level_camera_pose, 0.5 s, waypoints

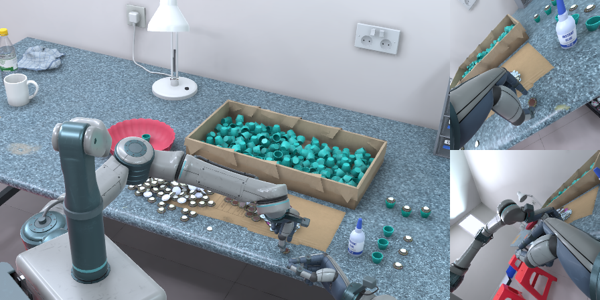R 176 1051 1173, -100 -9 3, 4 -8 100, 0, tips 21 39 122, 21 54 121, 6 30 92, -9 26 81, -17 28 72. L 183 1155 1378, -2 100 -5, -42 -5 -90, 14, tips 15 -24 122, 15 -70 123, 6 -36 87, -9 -32 78, -18 -32 71. Camera 1186, 1 53 84, 100 -2 0
R544763543400491503504492600000t500500500i500500500m500500500r500500500l500500500 L546789595498600495458495410014t500500500i500500500m500500500r500500500l500500500

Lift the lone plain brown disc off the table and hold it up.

Rm500499499r500500499l501500500 L545792595498600495458494410014i499500500r500500499
